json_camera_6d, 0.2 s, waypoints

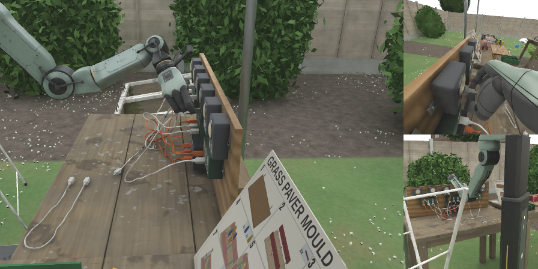R -24 -68 1199, 49 83 26, -2 31 -95, 2, tips 21 41 128, 25 69 132, 8 54 76, -14 52 67. Base. Camera 613, 3 -92 -38
{"arm": {"position": [-0.024, -0.068, 1.199], "rotation": [0.874, -0.457, -0.167, -0.021, 0.308, -0.951], "gripper": 0.002, "thumb": [0.021, 0.041, 0.128], "index": [0.025, 0.069, 0.132], "middle": [0.008, 0.054, 0.076], "ring": [-0.014, 0.052, 0.067]}, "base": [0.000, 0.000, 0.000]}

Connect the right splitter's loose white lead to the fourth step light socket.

{"arm": {"position": [-0.018, -0.068, 1.202], "rotation": [0.873, -0.460, -0.163, -0.016, 0.307, -0.951], "gripper": 0.001, "thumb": [0.027, 0.066, 0.114], "index": [0.029, 0.045, 0.114], "middle": [0.008, 0.054, 0.075], "ring": [-0.014, 0.052, 0.067]}, "base": [0.000, 0.000, 0.000]}
